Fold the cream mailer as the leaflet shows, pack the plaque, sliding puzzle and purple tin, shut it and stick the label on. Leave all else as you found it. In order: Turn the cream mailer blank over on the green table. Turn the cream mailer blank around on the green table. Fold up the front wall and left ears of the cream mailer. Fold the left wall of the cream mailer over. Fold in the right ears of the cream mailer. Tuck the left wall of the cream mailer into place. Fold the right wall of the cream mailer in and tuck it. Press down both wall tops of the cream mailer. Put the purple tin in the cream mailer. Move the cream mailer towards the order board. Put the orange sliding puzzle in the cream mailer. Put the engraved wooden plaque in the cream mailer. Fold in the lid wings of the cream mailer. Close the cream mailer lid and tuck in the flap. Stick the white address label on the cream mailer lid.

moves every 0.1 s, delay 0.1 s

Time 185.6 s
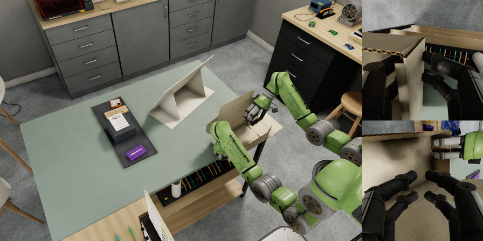C548 R589765491450578463430438464009t518486647i518511647m482509647r482486647e663744455 L559797460521597514420525446003t518505643i518486644m482485644r482504642e589752388

R468506486506497499500t500506500i500494500r500506500
R468506486505498500500t500506499r500506499
R469506486504498501500t500502499i500496498m500496498
R470506486t500510495i500484492m500485492r500515493
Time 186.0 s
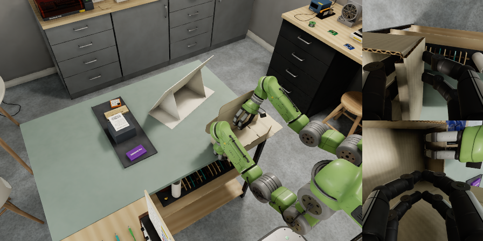C548 R575768486453582467431443456000t518492647i518506648m482505647r482491647e654743453 L559797460521597514420525446003t518505643i518486644m482485644r482504642e589752388

R470505485501499502500t500508496i500488494m500488494r500512494
R469505484500500502500t500504499i500494498m500495498r500506498
R470504483499500503500t500503499i500495498r500505498
R470504483498501503500
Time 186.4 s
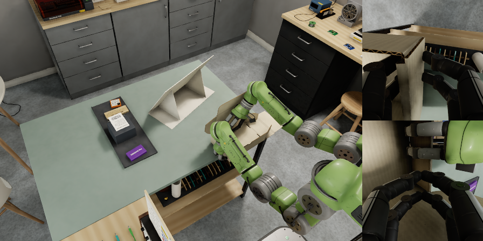C548 R561771480452581467433442454000t518492647i518505647m482504647r482492647e647741450 L559797460521597514420525446003t518505643i518486644m482486644r482505643e589752388

R475510486498501503500
R481517489t500503498m500495497
R491520493i500495497r500505497
R498517497
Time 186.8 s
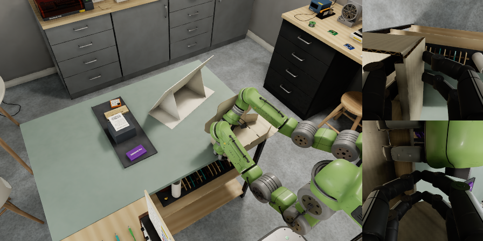C548 R551776475450579466434439456000t518492646i518505647m482505647r482492647e642739449 L559797460521597514420525446003t518505643i518486644m482486644r482505643e589752388

R503513500m500496498
R505513501t500509496i500484492m500484492r500514493 Lt500489495i500526484m500527484r500479488
R505514502t500517490i500470481m500470481r500526484 Lt500495498i500512495m500512495r500491496
R505514502t500522486i500461471m500461471r500533477 Lt500501500i500499500m500499500r500499500
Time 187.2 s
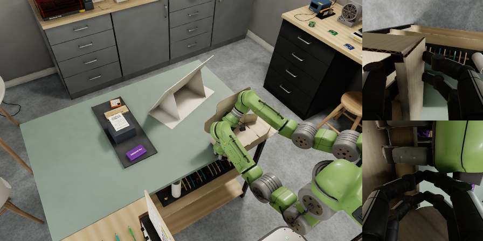C548 R551779475448579466435438456000t519497644i518507647m482507647r482497644e642741448 L559797460521597514420525446004t518505643i518486644m482486644r482505643e589752389

R504513501i500460472r500531479 Lm500499500r500501500
R503513501t499519489 Lt500502500i500499499m500499499r500502500
R503513500t499519489m500460472 L500499500
R503513500i500459471
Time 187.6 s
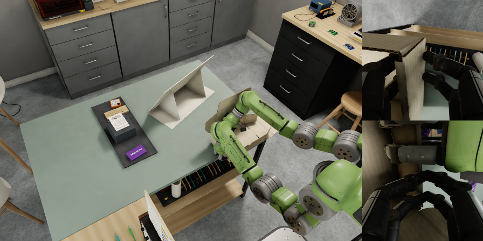C548 R552781476448579466435438456000t519500642i518508647m482507647r482500642e643741448 L560796460521597514420525446009t518507643i518483645m482483645r482507643e589752389

R502513500m500459471
hold
Rr500528481
hold
hold
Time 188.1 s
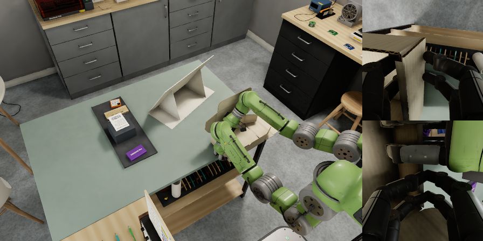C548 R552781476448578466435438456000t519501642i518508647m482508647r482500642e643741449 L560796460521597514420526446009t518508643i518482644m482483644r482508643e588752389

hold
hold
L499501502
Li500501500
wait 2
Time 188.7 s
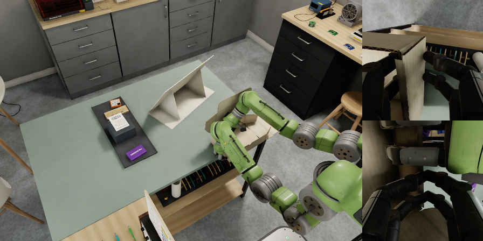C548 R552781476448578466435438456000t519501642i518508647m482508648r482500642e643741449 L559796460521597515420526446009t518508643i518483644m482483644r482508643e588751389

R507492501t499516490i500460472m500460472r500527482 L499499500t500504500i500497500m500497500r500504500
R514475504t499503497i500476485m500477485r500511493 L499496500t500517502i500489501m500489501r500517502
R529469511501500499500t500483502i500506497m500506497r500486502 L500494500t500518503i500486502m500486502r500519503
R546477517t500478503i500523500m500522499r500471504 L502489499500500501500i500489502m500490502
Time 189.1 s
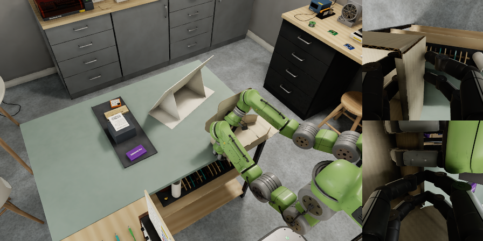C548 R554777477449579466434439456000t518497644i518507647m482508647r482499643e644742449 L559796461521597514420526446018t518513644i518479645m482480645r482512644e588751389

R557484520501499498500t500477503i500525501m500523500r500472504 L504476498495500507500t500506501i500496501m500496501
R558487522501500498500t500484502e525509510 L504463500491499513500i500501501m500501501r500503501
R554489522499502497500e522508511 L504457505493499511500t500502500m500502500
R548492520496504496500e512504508 L505460511497500506500t500504500i500499500m500498500r500505500e502469513
